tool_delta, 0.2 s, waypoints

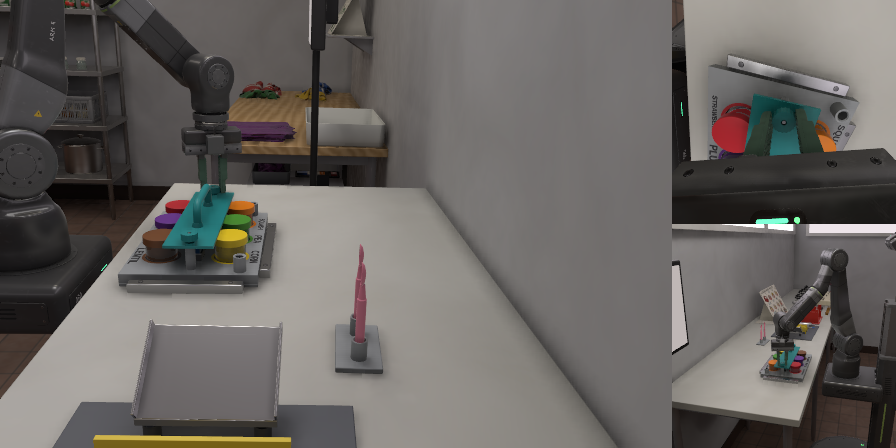R -240 323 1120, 0 100 0, 93 0 38, 26. Base. Camera 1268, 1 33 94, 100 -4 0

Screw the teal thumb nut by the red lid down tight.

R500500500500500554496 B500500500
